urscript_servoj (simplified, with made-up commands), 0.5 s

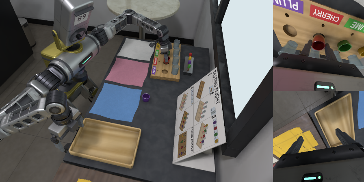R joints 146 84 -115 116 -70 115 -144, 305 -381 982, 0 0 -100, 0 100 0, 110. L joints 109 83 -107 105 83 -80 40, 431 445 843, 24 8 -97, -30 95 0, 44. Torso joints 272. Base. Camera 697 -627 1665, -28 62 -73, 90 43 1
right: servoj([2.5552, 1.4642, -2.0061, 2.0325, -1.2219, 2.0082, -2.5179])
right: rq_move(0)
left: servoj([1.9016, 1.4456, -1.8686, 1.8257, 1.4533, -1.3913, 0.6968])
left: rq_move(153)
set_torso([0.272])
set_base([0.000, 0.000, 0.0000])

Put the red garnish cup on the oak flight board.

left: servoj([1.8805, 1.4461, -1.8767, 1.8258, 1.4430, -1.3641, 0.7005])
left: rq_move(161)
set_base([0.000, 0.000, 0.0002])
